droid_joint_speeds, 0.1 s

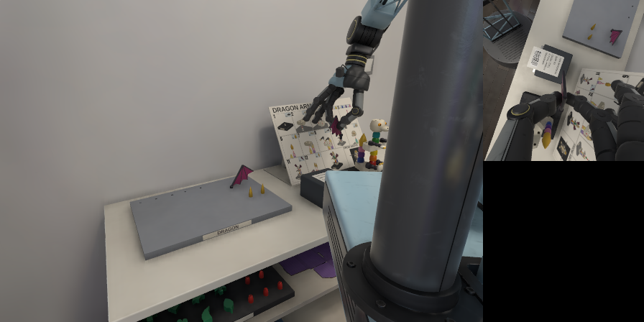R joints 14 31 27 104 3 57 -45, 649 138 228, -20 24 -95, 60 80 8, 0, tips 0 -12 175, 30 95 176, 0 8 178, -30 95 176. Torso joints 516. Camera -233 291 409, 93 17 -34, 17 -98 -4

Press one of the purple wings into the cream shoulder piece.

[0.10, -0.04, -0.22, 0.00, 0.19, -0.16, 0.47, 1.00, 0.000, 0.000, 0.000, 0.000, 0.000, 0.000, 0.000, 0.000, 0.000, 0.000, 0.000, 0.000, 0.001]
